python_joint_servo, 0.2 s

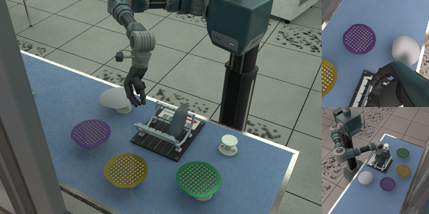R joints 98 33 -95 101 -93 84 -24, 550 -14 183, 12 60 -79, 13 -80 -59, 16, tips 15 31 124, 23 63 126, 6 62 125, -10 41 66, -22 39 59. Torso joints 738. Base. Camera 1197 742 981, -54 -55 -64, -71 70 0
arm.servo_j([1.706, 0.575, -1.660, 1.763, -1.631, 1.473, -0.410])
arm.gripper.move(0.016)
arm.move_thumb(0.015, 0.031, 0.124)
arm.move_index(0.023, 0.063, 0.126)
arm.move_middle(0.006, 0.062, 0.125)
arm.move_ring(-0.010, 0.041, 0.066)
arm.move_little(-0.022, 0.039, 0.059)
torso.move(0.738)
base.move(0.000, 0.000, 0.000)

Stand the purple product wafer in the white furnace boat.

arm.servo_j([1.619, 0.725, -1.609, 1.674, -1.566, 1.351, -0.583])
arm.move_thumb(0.015, 0.032, 0.124)
arm.move_ring(-0.010, 0.040, 0.065)
arm.move_little(-0.021, 0.039, 0.059)
